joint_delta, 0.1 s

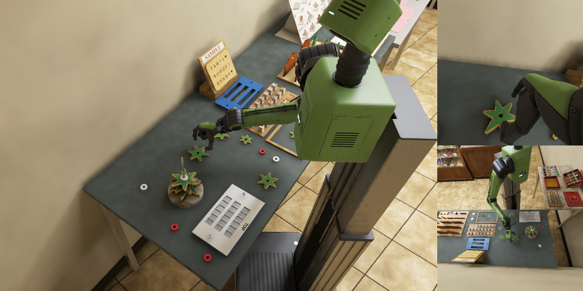R joints -17 25 102 -45 74, 429 -316 52, 32 28 -90, 66 -76 0, 39, tips 15 11 115, 15 86 119, 6 43 74, -10 41 66. Torso joints 890. Base. Camera 336 644 1159, 1 -65 -76, -100 -2 1

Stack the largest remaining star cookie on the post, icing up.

R523471454532460504t500496505i500502503m500500500r500500500 B500500500
